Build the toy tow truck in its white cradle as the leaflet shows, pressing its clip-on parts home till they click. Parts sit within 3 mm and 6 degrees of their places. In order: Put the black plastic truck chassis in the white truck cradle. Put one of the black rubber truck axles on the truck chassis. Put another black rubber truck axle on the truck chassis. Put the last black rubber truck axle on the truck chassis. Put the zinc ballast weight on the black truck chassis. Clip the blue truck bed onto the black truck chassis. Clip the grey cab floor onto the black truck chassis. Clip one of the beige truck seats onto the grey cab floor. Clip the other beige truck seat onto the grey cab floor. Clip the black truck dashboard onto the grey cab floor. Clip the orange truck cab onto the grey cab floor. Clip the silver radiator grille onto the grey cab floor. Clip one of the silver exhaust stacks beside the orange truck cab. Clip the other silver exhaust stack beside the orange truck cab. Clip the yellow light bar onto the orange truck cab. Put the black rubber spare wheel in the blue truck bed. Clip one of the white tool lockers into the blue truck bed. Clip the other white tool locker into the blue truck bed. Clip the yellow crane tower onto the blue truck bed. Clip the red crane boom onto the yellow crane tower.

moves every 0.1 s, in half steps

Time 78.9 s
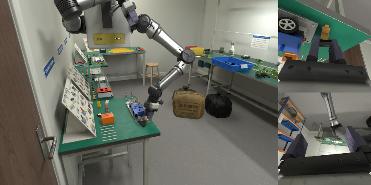C523 R492510535543589486480525595094e416490486 L512660512475596485551500414026e579568557

L501542502
L500532500
L500520500499500498474
hold
L500502500500500500500
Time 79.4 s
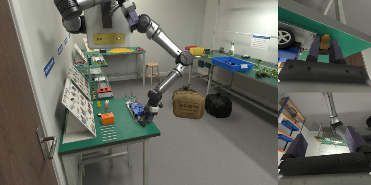C523 R492510535543589486480525595094e416490486 L512666512476596485551500414026e576572557

hold
hold
hold
hold
L500494500
L500484500
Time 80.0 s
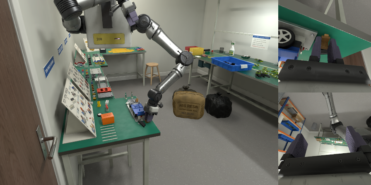C523 R492510535543589486480525595094e416490486 L512665512475596485551500414019e577571557

L495466496496504498500
L487450489491512493500
L464440475479528480500
L440440461466544467500
L423452460461554454500e453536451
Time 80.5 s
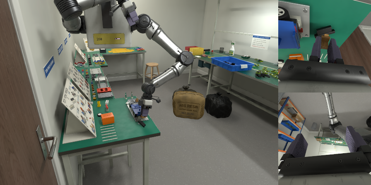C523 R492510535544589486480525595094e416490486 L506653508484596475533481407019e576571554

L421466465461556446500
L425478479463556441500
L428486496468556438500
L431494513474554432500
L436500526479550429500
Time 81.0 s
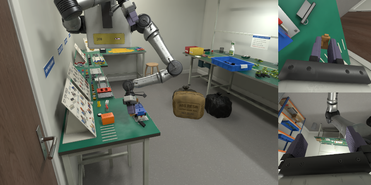C523 R492510535543589486480525595094e416490486 L485647505516581444459454421019e557583542

L441508542484546426500e396544466
L444518559486542422500e390544475
L450530569491536422500
L455542573497530428500
L469552558499520447500
